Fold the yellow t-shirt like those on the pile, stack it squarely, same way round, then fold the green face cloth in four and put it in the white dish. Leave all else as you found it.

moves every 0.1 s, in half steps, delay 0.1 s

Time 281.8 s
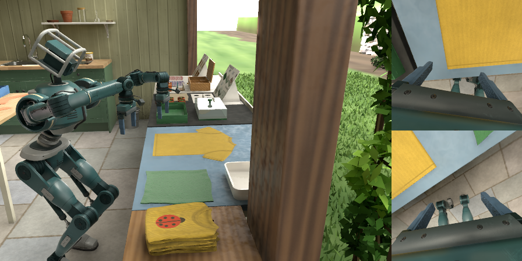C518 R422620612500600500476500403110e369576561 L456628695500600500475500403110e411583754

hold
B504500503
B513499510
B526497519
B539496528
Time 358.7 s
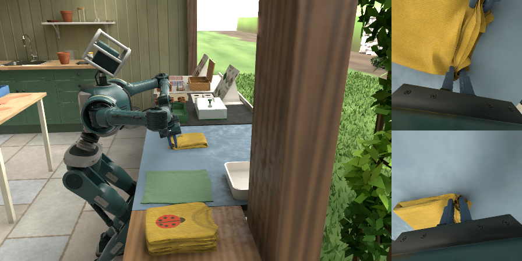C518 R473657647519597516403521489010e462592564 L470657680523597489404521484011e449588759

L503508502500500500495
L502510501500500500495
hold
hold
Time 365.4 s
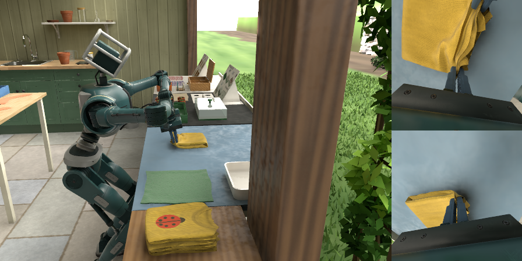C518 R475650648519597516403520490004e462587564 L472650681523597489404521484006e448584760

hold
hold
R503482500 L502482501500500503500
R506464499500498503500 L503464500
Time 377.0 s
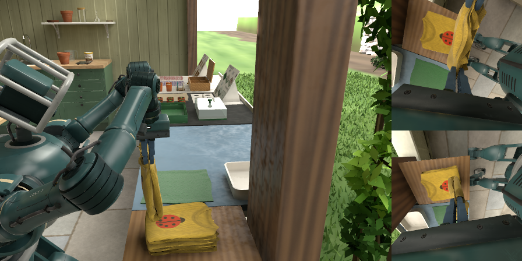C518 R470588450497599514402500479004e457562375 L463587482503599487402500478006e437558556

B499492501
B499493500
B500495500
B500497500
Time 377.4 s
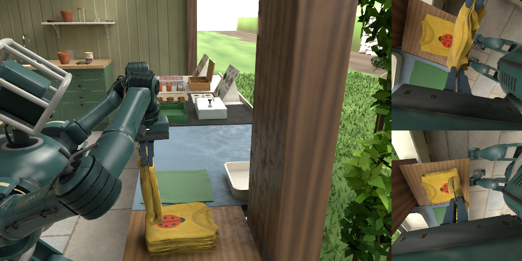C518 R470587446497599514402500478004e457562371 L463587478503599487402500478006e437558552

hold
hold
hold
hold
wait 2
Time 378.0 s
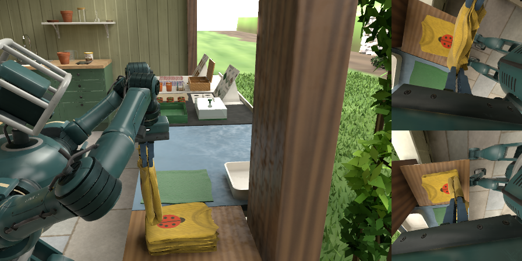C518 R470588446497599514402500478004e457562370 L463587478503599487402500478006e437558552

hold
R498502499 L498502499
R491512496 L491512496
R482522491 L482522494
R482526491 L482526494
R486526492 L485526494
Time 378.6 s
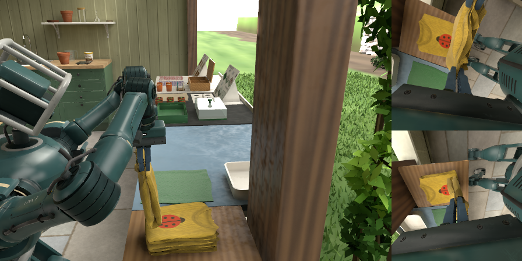C518 R467591444498599514402501478004e457563368 L460591477504599487402501478006e437559552

R491526496 L491526496
R495526496 L495526496
R501526498499500502500 L500526500499500502500
R507524500 L506524502499500504500
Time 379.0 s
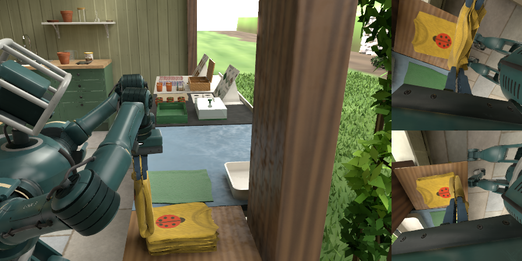C518 R466597444497599513402500478004e457566366 L458597476503599487402500478006e438562553

R518520503499500504500 L519520504498500506500
R528514506498498509500 L528514506498500506500
R538512509498498509500 L538512509500502507500e510512497
R546512509498500506500 L547512510498502509500e512512494
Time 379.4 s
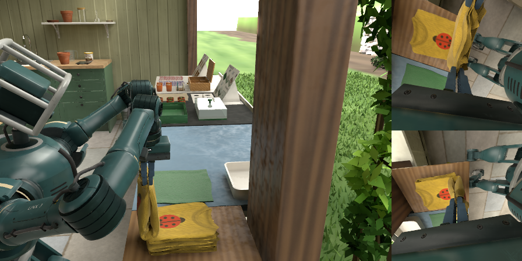C518 R472601445492599512403495478004e460569368 L464601478498599486402495479006e440565553

R550516510498500506500 L551514508498500509500
R554518511497498508500 L553518510498500509500
R554522511498498509500 L552522511498502509500
R552524511500498507500 L552524511498502506500
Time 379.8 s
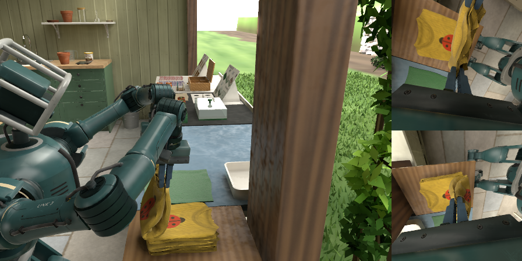C518 R482604447487599511403490477004e463571373 L474604479492598485403489479006e443568552

R547526510498498506500 L548526509498500506500
R543528510498500506500 L543530510498500506500
R540532507498500506500 L540532510500502507500
R535532506498500506500 L534532508500502507500e511514488
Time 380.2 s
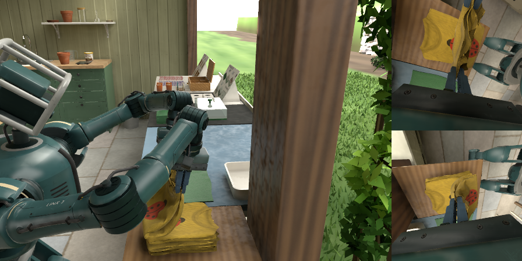C518 R493611449481598509404484477004e467576381 L485611482486598483403483481006e448574549

R522520504499500504500 L520520503
hold
hold
hold
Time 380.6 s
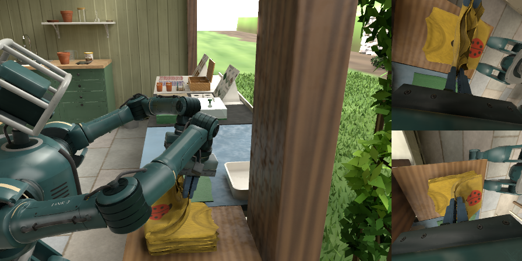C518 R495614450479597509404482477004e468577383 L488614482484597483404481481006e449575548

hold
hold
hold
R502498501
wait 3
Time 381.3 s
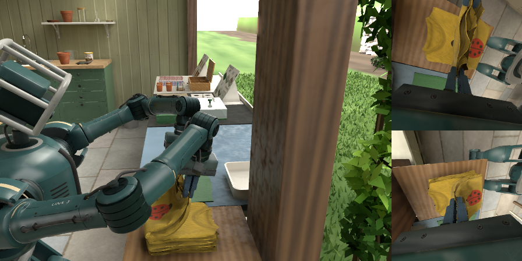C518 R496613450479597509404482477004e468577383 L488614482485597483404482481006e449575548

R513516502500498503500 L515516504498500503500
R528532506499498504500e506510519 L528532506498500506500
R535542506498500506500 L535540506500500507500
R532540507498500506500 L532540507499502504500
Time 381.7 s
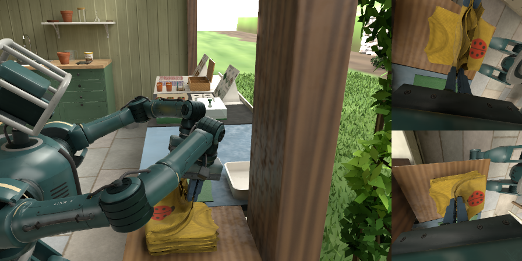C518 R500619451476597508405479476004e469579387 L493619483481597482404478481006e451578546

R531542506 L530544507499502504500
R530544507500498503500 L530546507499500504500
R528546506500498503500 L528546503
R525544504498500503500 L525542504499500502500
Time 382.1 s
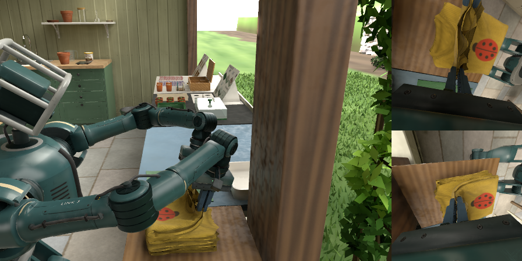C518 R506627452473596508406476476004e470583391 L498628485479596482405475482006e453583544

R519538504 L519538504499500502500
R515532504 L515534504
R512530501 L510528503e504508495
R510528500502500501500 L509526502e504506495
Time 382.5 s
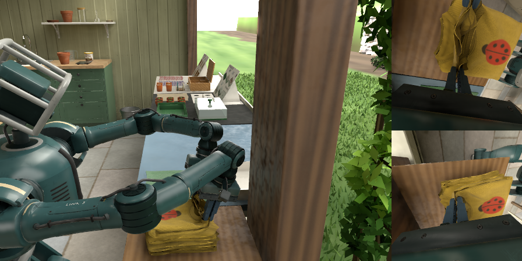C518 R510636453472596507406475476004e472589397 L502637486478596482405474482006e455588541

R507522500 L509522502500500500500e504508495
R506518502 L506520502
L502512501
R500504500
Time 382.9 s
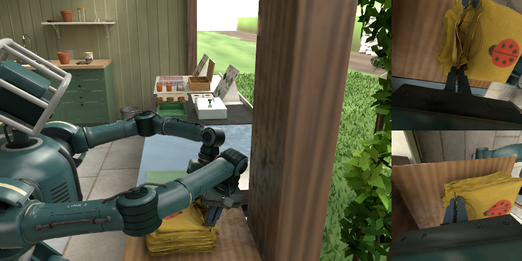C518 R511640453472596508406474476004e472591398 L504640486478596481405474482006e456589541

hold
hold
R502500501499500502510 L503502500499500502507
R506498502499500502517 L504500501499500502516
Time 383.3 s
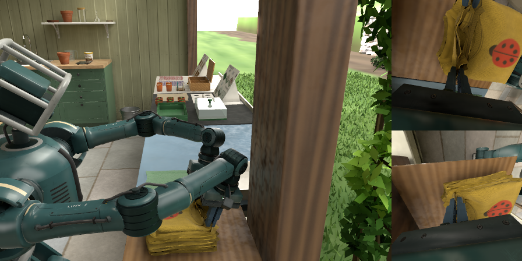C518 R511640453472596508406474476004e472591398 L504640486478596481405474482006e456589541

R508496503500500500500 L506498502500500500500
R509492502501500496514 L507494500501500498515
R509486502502500494500 L507486500502500494500
R507480500502500494500 L509480502503500492500
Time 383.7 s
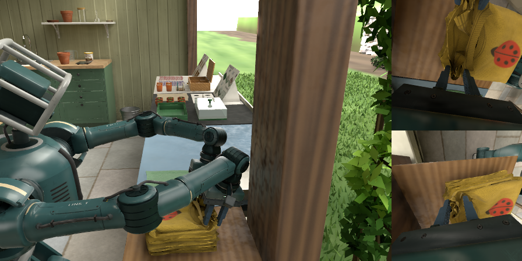C518 R513639453473596508406475476032e472590399 L505639486478596482405475482032e456589540

R504474501500502493500 L506474502502498491500
R504472501502502491500 L504470501500498493500
R503470500503502490500 L502468501502498491500
R498468499504502488500 L498468499504498488500
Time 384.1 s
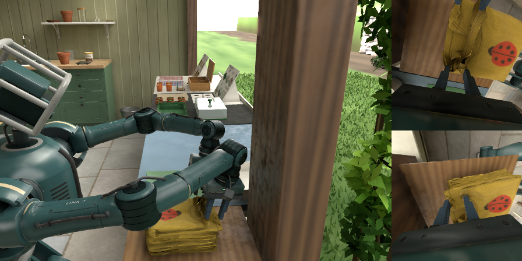C518 R514633454479597509405481477032e471587398 L506633487484597483404481481032e455586541

R496466499502502487500 L496466499502498487500
R493466500501502488500 L496466499502498487500
R491466498501502488500 L493464500502498487500e488472513
R491466498504500488500 L490468497503500490500e486472512
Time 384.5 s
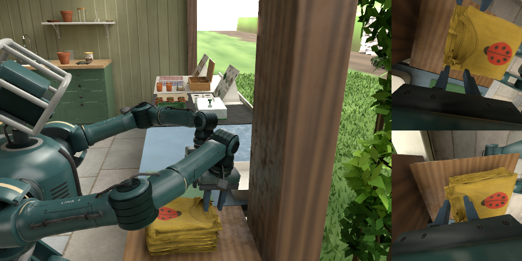C518 R513625453489599511403492478032e470582391 L505625486495599485403492479032e452580544

R494478498503500492500 L493478500502500494500
hold
hold
R500500500
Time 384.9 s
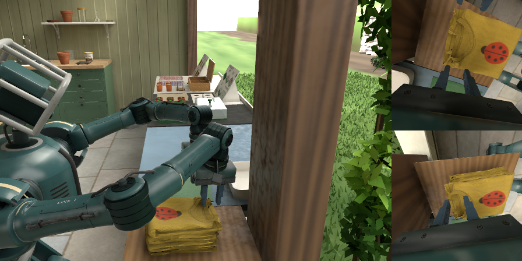C518 R512622453493599512403496478032e469580389 L504622486498599486402495479032e451578545

L497502498500500500475
L487512498501500498500
L475524496505500496500
L475530496505498496500
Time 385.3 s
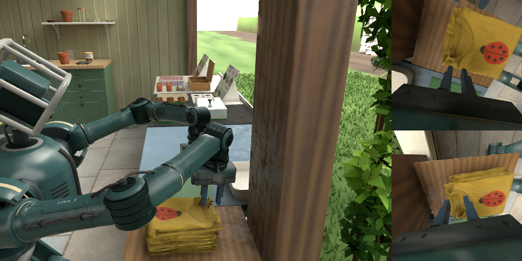C518 R512622453493599512403495478032e469580389 L502624486499599487402496479015e451578546

L478532496507498498500
L484532498507500498500
L488532499505500496500
L496536499
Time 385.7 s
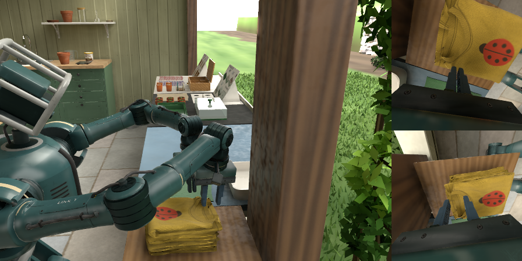C518 R512622453493599512403495478032e469580389 L498631485501600491402499478004e450580548

L500538500
L500536500
L500528500
L504518501500500500497e501502498
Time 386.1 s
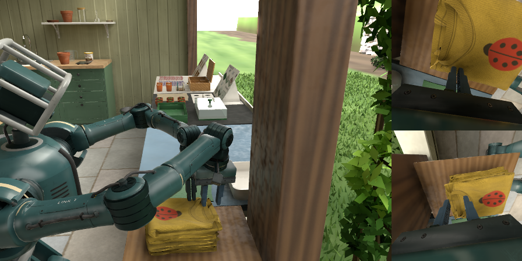C518 R512622453493599512403495478032e469580389 L498638485502600492402500478004e451583549

L510508503
L516500502500500500506
L520502503
L525502504
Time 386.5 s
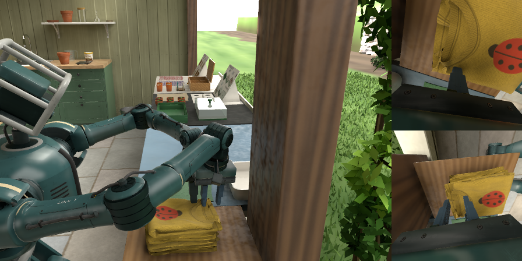C518 R512622453493599512403495478032e469580389 L500640485502600492402500478003e451584548

L525500504
L522500504
L519500504
L516492502500500500497
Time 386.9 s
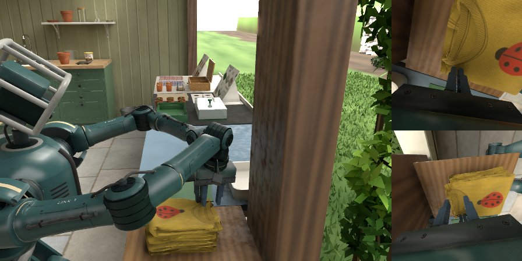C518 R512622453493599512403496478032e469580389 L506640486502600492402500478004e453585545

L510480500
L507470500
L504462501500500500507
L500456503
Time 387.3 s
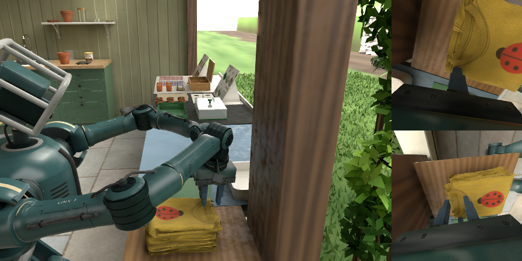C518 R512622453493599512403495478032e469580389 L507636487502600492402500478000e453584544

L496454505e492472501
L490450507
L485448506
L489468504
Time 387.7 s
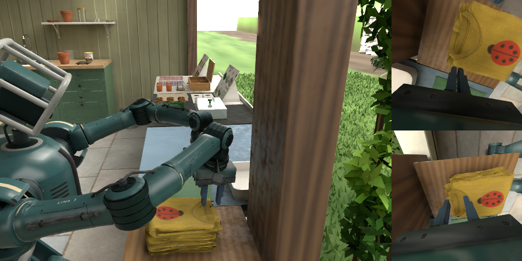C518 R512622453493599512403495478032e469580389 L506624488501600492402500478004e451577544

hold
L500500500
hold
hold
B500502500
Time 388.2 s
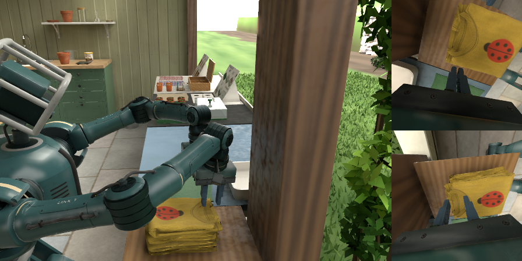C518 R512622453493599512403495478032e469580389 L505622488501600492402500478004e451577544

B501505500
B501509500
B501513500
B501517499
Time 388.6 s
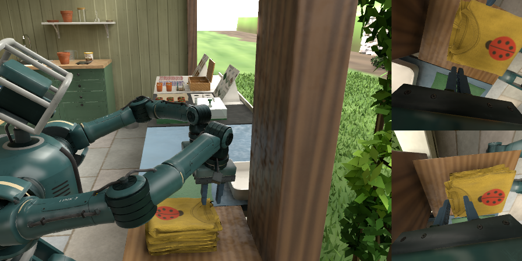C518 R512622457493599513403495478032e469580392 L505622491501600492402500478004e451577548

B502521499
B503524499
B503526500
B503528500
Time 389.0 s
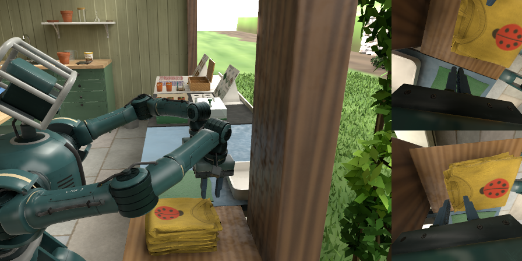C518 R512622465493599512403495478032e469580399 L505622500501600492402500478004e452577555

B503531499
B503534499
B503536499
B503537499
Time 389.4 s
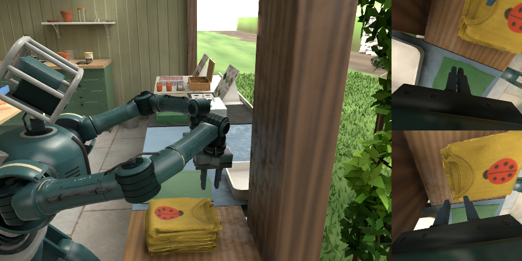C518 R512622481493599513402495478032e469580417 L506622515501600492402500479004e452577572

B504537499
B504538499
B504539499
B504539499
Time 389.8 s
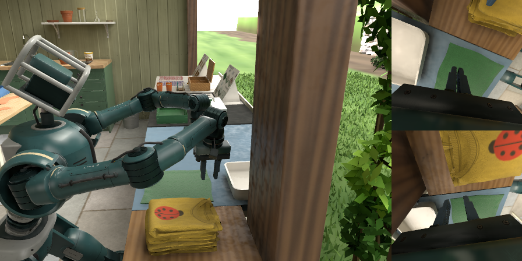C518 R513622497493599513402495479032e469580433 L506622532501600492402500479004e452577589

B504538499
B503537499
B503536499
B503534499
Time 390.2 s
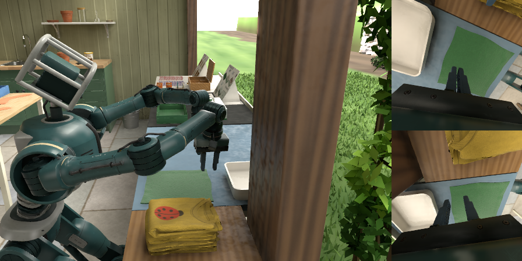C518 R513622513493599512402495479032e469580449 L506622548501600492402500479004e453577605

B503532500
B503530500
B503527499
B503524499
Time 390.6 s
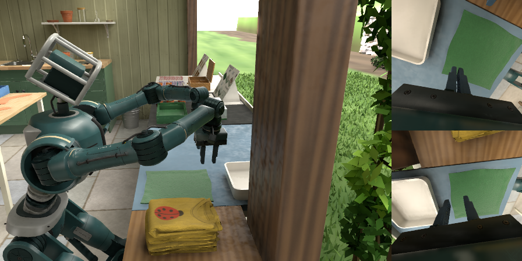C518 R513622525493599512402495479032e469580459 L506622560501600492402500479004e453577615

B502521499
B501518500
B501515500
B501511500
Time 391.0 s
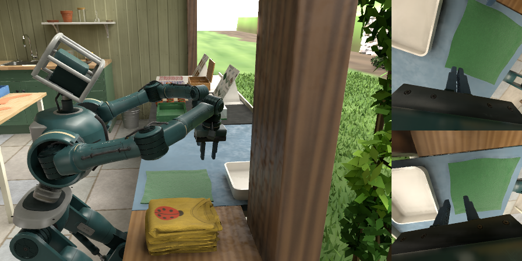C518 R513622533493599512402495479032e469580469 L506622568501600492402500479004e453577624

B501507500
hold
hold
hold
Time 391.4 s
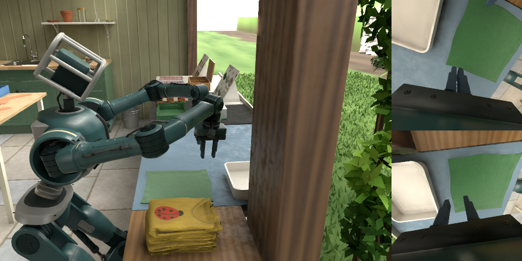C518 R513622536493599512402495479032e470580472 L507622571501600492402500479004e453577628

R471502488498502499494 L472502504501502498522
R442504477497504498500 L444504508
R430504473496504495500 L433504510503502500500
R434508475498504496500 L436508509503504500500
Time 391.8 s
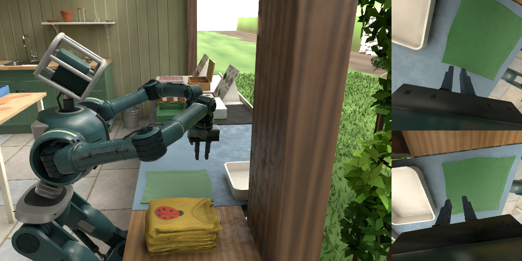C518 R505622533495599511402497481026e468580466 L499623572502600493402501480021e451577632

R437512478497504498500 L440512507503504500500e479496532
R437514478497504498500 L440514507503504500500e478496529
R440516477497504498500 L442516507503504500500e481500526
R442518477497504498500 L445518506503504500500e483502522
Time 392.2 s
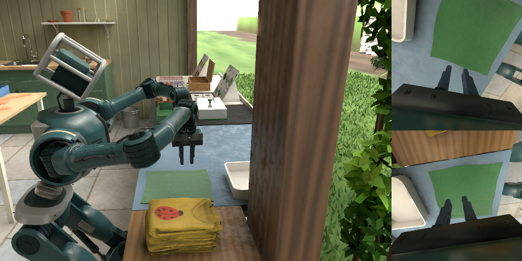C518 R491625528498600509401500484026e465580455 L485625573503600495401502484026e446576639

R444520481497504498500 L446520505502504501500
R446522482497504498500 L448520506502504501500
R448524483495504496500 L449522504503504500500
R449524484 L452524504503504500500
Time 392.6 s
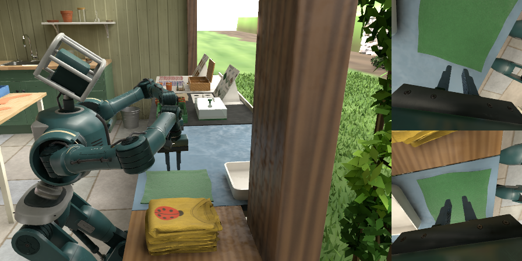C518 R478630523502600506401503487026e461580446 L473630574504600497401503487026e442577645

R451524486497504498500 L453524502504502501500
R454526488497504498500 L456524502503502500500
R456528489497504498500e494498491 L459528502503504500500
R456530489496504499500 L460532503
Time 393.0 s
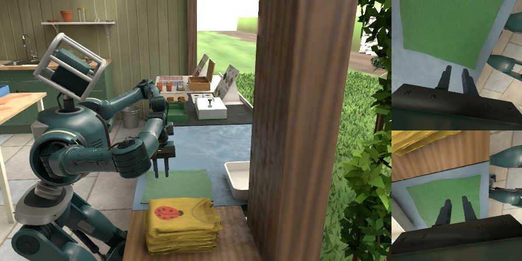C518 R468636520505600504401505490026e460581443 L463636575504600499401504489026e441579648

R457536490 L462536501501504498500
R462540491498502499500 L462540501501504498500
R463544492497504498500 L464544501501504498500e500510503
R463548492497504498500 L467548500500504500500
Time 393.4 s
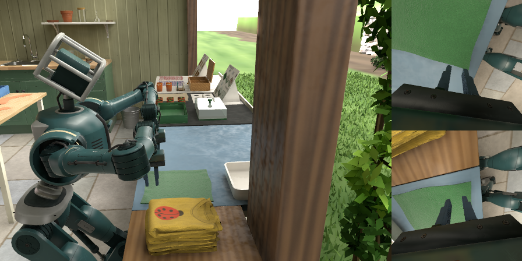C518 R459644518506600502400506492026e460583443 L455644575505600500400505492026e441582649

R465552494497504500500 L470550500502504501500
R469548494497504500500 L473548500
R481530496 L483530500501502498500
L493510500
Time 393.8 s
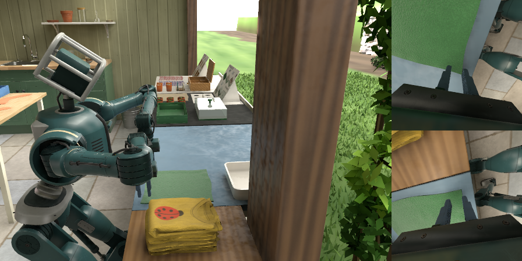C518 R453653517506600500400506495026e461587444 L449653575505600501400505494026e442585649

R500500500
hold
R500502500
R499508502 L500506500
R499514502 L500514500
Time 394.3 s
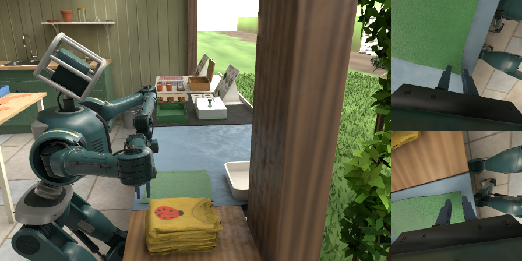C518 R453654517506600500400506495026e462588444 L449654575506600501400506494026e442586648

R499516502 L497518500
R497516500 L497518500
R497516500503498500500 L497518500
R500516500 L499516502
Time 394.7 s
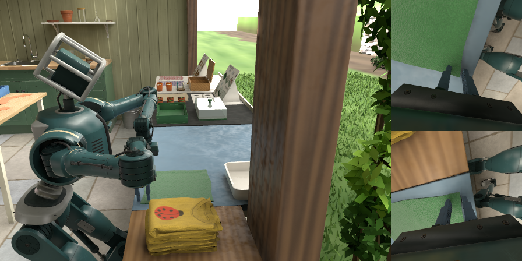C518 R452658518506600500400506494026e462590444 L448658575506600501400506494026e443589648

R500510500500500500500 L499510502
R500508500499500502496 L499506502500500500495
R501508498499500502500 L502506501
R503508500499500502492 L502506501500500503495
